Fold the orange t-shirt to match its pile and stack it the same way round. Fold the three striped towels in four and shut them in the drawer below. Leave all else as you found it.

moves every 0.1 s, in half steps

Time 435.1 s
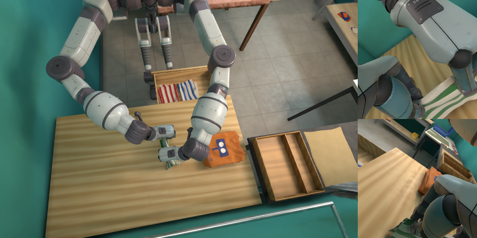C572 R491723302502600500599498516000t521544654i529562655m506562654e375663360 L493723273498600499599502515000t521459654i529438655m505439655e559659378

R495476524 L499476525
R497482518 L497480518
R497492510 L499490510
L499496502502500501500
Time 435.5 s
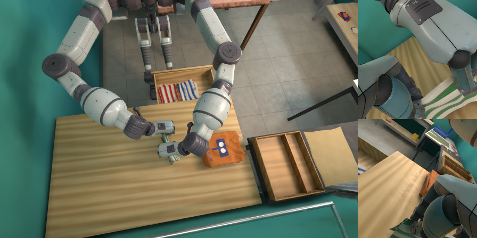C572 R490719305502600500599498516000t521544654i529562655m506562654e372661361 L493719277498600499599502516000t521459654i529438655m505439655e564657380

hold
hold
hold
hold
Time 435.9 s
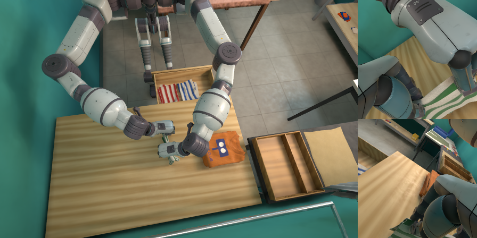C572 R490719305502600501599498516000t521544654i529562655m506562654e372661361 L493719277498600500599502516000t521459654i529438655m505439655e564658380

hold
B498500500
B487500500
B472500500
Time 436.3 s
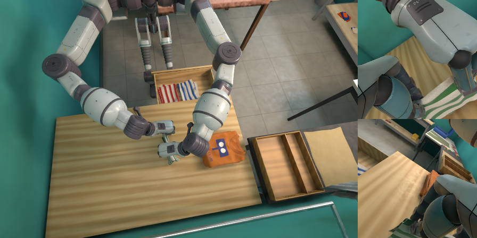C572 R490720306502600501599498516000t521544654i529562655m506562654e372661362 L493720278498600500599502516000t521459654i529438655m505439655e563657381

B458500500
B454500500
B461500500
B478500500
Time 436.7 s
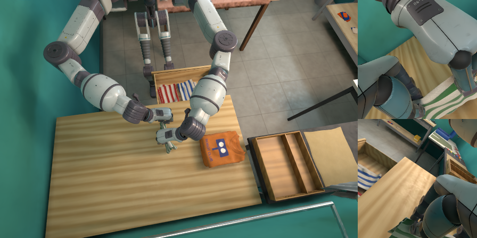C572 R487718325502600500599498516000t521544654i529562655m506562654e370661379 L490717296498600499599502516000t521459654i529438655m505439655e561658398

hold
R503516482
hold
L499498502
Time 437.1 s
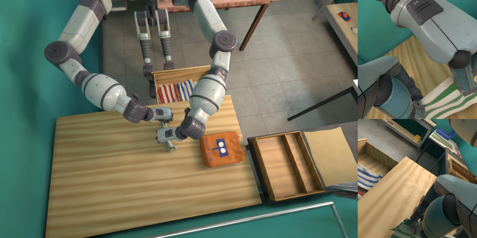C572 R487720323502600501599498516000t521544654i529562655m506562654e370661380 L490721295498600500599502516000t521459654i529438655m505439655e561658399

hold
hold
hold
hold
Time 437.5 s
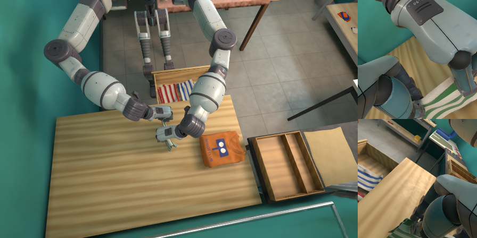C572 R487719325502600501599498516000t521544654i529562655m506562654e369661380 L490719297498600500599502516000t521459654i529438655m505439655e561658399

hold
hold
hold
hold
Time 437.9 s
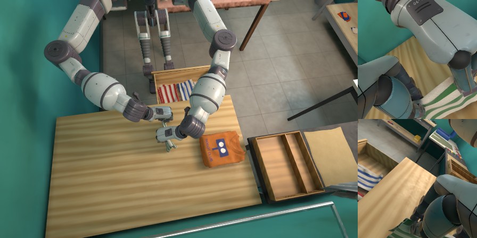C572 R487719325502600501599498516000t521544654i529562655m506562654e370661380 L490719297498600500599502516000t521459654i529438655m505439655e561658399

hold
hold
hold
hold
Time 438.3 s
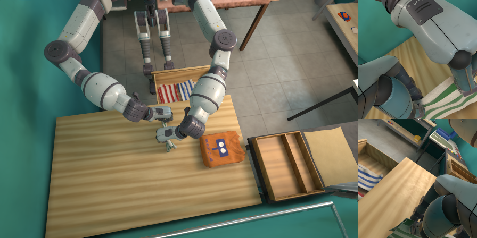C572 R487719325502600501599498516000t521544654i529562655m506562654e370661380 L490719296498600500599502516000t521459654i529438655m505439655e561658399

hold
hold
hold
R507500519 L507500519
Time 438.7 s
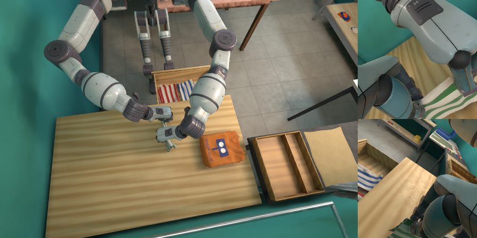C572 R487719325502600501599498516000t521544654i529562655m506562654e370661380 L490719297498600500599502516000t521459654i529438655m505439655e561658399

R512498541 L514498542
R522494565 L524494566
R528490578e482488505 L530490580e590488549
R533492583e486484504 L535492584e590486553
